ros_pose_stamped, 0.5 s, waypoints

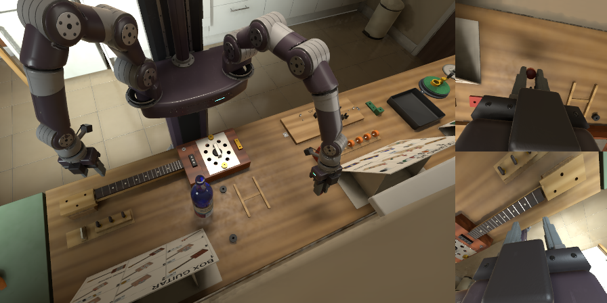R 253 -427 196, 0 0 -100, -35 -94 0, 48. L 599 299 117, 33 -2 -94, -4 -100 1, 21. Base. Camera 738 -189 948, -44 24 -86, 41 91 5
right_pose: {position: {x: 0.2527, y: -0.4274, z: 0.1959}, orientation: {x: 0.984, y: -0.176, z: -0.001, w: 0.002}}
right_gripper: {position: 0.0476}
left_pose: {position: {x: 0.5991, y: 0.2993, z: 0.1174}, orientation: {x: 0.986, y: -0.021, z: 0.167, w: 0.007}}
left_gripper: {position: 0.0210}
base: {forward: 0.0000, left: 0.0000, turn_left: 0.000}

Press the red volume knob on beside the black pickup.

right_pose: {position: {x: 0.2488, y: -0.4320, z: 0.1949}, orientation: {x: 0.984, y: -0.179, z: 0.001, w: -0.002}}
left_pose: {position: {x: 0.5951, y: 0.2951, z: 0.1212}, orientation: {x: 0.986, y: -0.020, z: 0.168, w: 0.009}}
left_gripper: {position: 0.0000}
base: {forward: -0.0922, left: -0.0663, turn_left: 0.000}
